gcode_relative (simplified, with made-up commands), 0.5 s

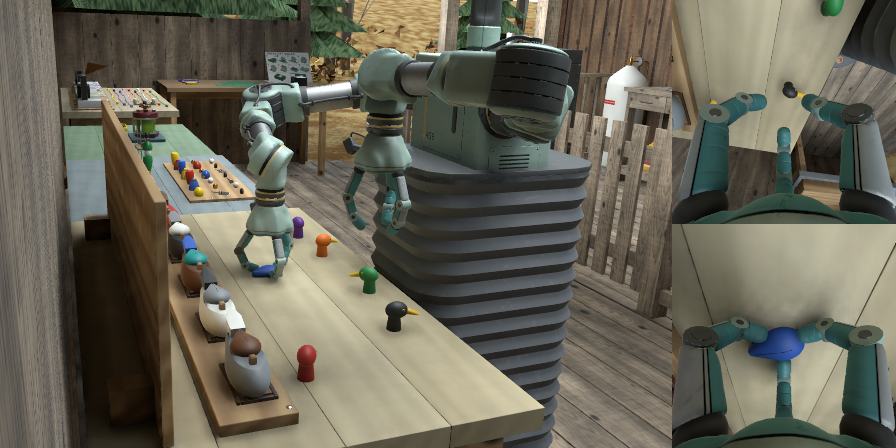R 449 -61 1, 0 0 -100, -90 43 0, 38, tips 0 -28 133, 23 11 132, -24 14 132. L 341 225 185, -1 0 -100, -71 -70 0, 46, tips 0 31 146, 27 -16 146, -27 -16 146. Base. Camera 829 1241 507, -36 -89 -28, -93 36 4

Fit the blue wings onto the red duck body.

T1 G91 G1 X1.3 Y-3.5 Z24.2 A0.4 B0.0 C-1.0 S23.0
T1 M100 (thumb) 0.0 3.3 -2.2
T1 M100 (index) -4.0 -2.2 -3.0
T1 M100 (middle) 3.3 -2.4 -2.3
T2 G91 G1 X0.0 Y0.0 Z0.0 A0.0 B0.0 C0.0 S46.6
